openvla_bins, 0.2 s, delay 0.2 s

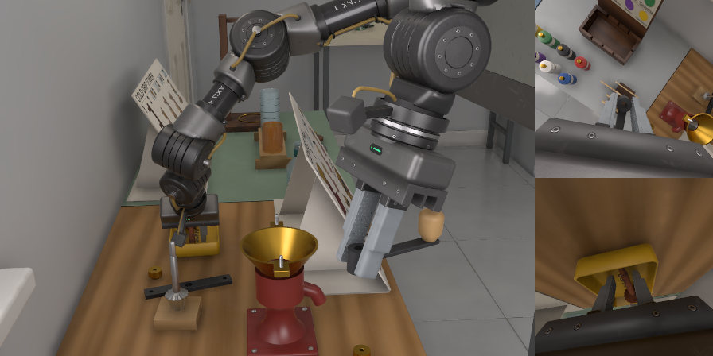R -153 120 1296, -3 58 82, -100 6 -8, 30. L 88 77 606, -30 93 22, -42 -33 84, 23. Base. Camera 618, -3 -93 -38

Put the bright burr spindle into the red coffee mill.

128 111 117 126 128 131 93 128 128 128 128 128 128 0 128 128 128
